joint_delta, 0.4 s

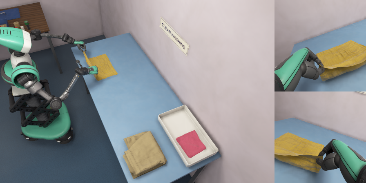R joints 37 31 -15 109 40 -69 33, 601 -156 923, 19 42 -89, 98 0 22, 0, tips 16 41 123, 17 52 125, 6 45 63, -10 43 56, -22 42 51. L joints 63 60 -55 111 50 -48 59, 593 159 923, 20 -40 -89, -98 0 -22, 0, tips 15 -39 124, 17 -52 124, 7 -45 63, -10 -43 56, -22 -42 51. Torso joints 206. Base. Camera 353 -1562 2320, 28 57 -77, 91 -42 2

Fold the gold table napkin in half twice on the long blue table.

R643461464361544398490500t504531483i507468481m500500500r500500500l501499501 L587411500363628389408500t505467483i506529483m500500500r500500500l501501501 B500500500
